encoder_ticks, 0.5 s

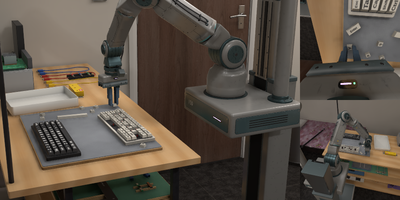R joints 2 50 -48 115 57 42 -6, 412 -289 37, 0 -1 -100, 99 17 0, 16. Torso joints 526. Base. Camera 988 1479 646, -37 -88 -31, -92 39 0
2067,2612,1497,3362,2697,2529,1978,16,526,0,0,2048

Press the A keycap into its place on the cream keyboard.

2036,2526,1511,3384,2586,2521,1751,0,525,0,0,2048
